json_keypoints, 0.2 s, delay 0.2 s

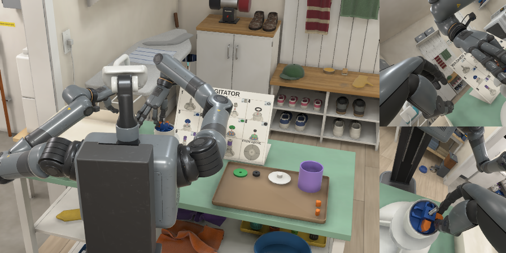R 582 -14 232, 3 -1 -100, -83 56 -3, 54, tips 19 37 124, 25 62 123, 6 153 101, -22 144 97. L 604 143 285, 46 -36 -81, -64 50 -58, 36, tips 17 -20 123, 26 -73 124, 6 -73 124, -15 -73 121. Base. Camera -1220 -272 1161, 88 7 -46, 8 -100 1
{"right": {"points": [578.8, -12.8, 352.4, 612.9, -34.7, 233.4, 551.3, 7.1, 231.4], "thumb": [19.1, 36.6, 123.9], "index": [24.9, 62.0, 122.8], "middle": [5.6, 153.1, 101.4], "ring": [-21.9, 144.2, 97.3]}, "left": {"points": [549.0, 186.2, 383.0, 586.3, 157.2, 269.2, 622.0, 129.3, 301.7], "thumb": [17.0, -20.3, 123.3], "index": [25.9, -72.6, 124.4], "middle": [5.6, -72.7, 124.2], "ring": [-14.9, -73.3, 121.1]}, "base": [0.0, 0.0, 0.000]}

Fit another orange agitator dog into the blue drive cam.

{"right": {"points": [578.9, -12.6, 349.1, 606.8, -30.4, 230.0, 557.5, 3.1, 228.3], "thumb": [19.9, 43.2, 121.8], "index": [24.9, 55.6, 120.8], "ring": [-22.2, 144.2, 97.3]}, "left": {"points": [549.0, 186.1, 383.0, 586.3, 157.1, 269.2, 622.1, 129.2, 301.7], "thumb": [17.1, -20.3, 123.3], "index": [25.8, -72.6, 124.4], "ring": [-15.4, -72.8, 121.1]}}
